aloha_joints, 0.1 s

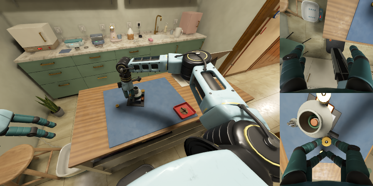R joints 97 36 -105 87 -83 80 53, 526 -169 116, 0 0 -100, -100 7 0, 18, tips 18 -17 130, 19 18 131, -19 6 127, -19 -6 127. L joints 131 63 -104 125 -62 98 -28, 352 213 296, 0 0 -100, 0 -100 0, 112, tips 19 66 131, 19 -66 131, -19 -66 131, -19 66 131. Torso joints 738. Base. Head -28 47. Camera 124 -38 579, 60 -33 -73, -47 -88 0
[2.285, 1.091, -1.809, 2.184, -1.077, 1.713, -0.481, 1.00, 0.019, 0.066, 0.131, 0.019, -0.066, 0.131, -0.019, -0.066, 0.131, -0.019, 0.066, 0.131, 1.700, 0.632, -1.838, 1.514, -1.456, 1.390, 0.931, 0.16, 0.018, -0.017, 0.130, 0.019, 0.018, 0.131, -0.019, 0.006, 0.127, -0.019, -0.006, 0.127, 0.738, 0.000, 0.000, 0.000, -0.494, 0.812]

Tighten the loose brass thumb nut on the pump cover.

[2.285, 1.092, -1.809, 2.185, -1.078, 1.713, -0.481, 1.00, 0.019, 0.066, 0.131, 0.019, -0.066, 0.131, -0.019, -0.066, 0.131, -0.019, 0.066, 0.131, 1.698, 0.614, -1.840, 1.471, -1.446, 1.391, 1.288, 0.03, 0.018, -0.005, 0.126, 0.019, -0.003, 0.122, -0.019, -0.003, 0.123, -0.019, 0.003, 0.123, 0.739, 0.000, 0.000, 0.000, -0.491, 0.812]
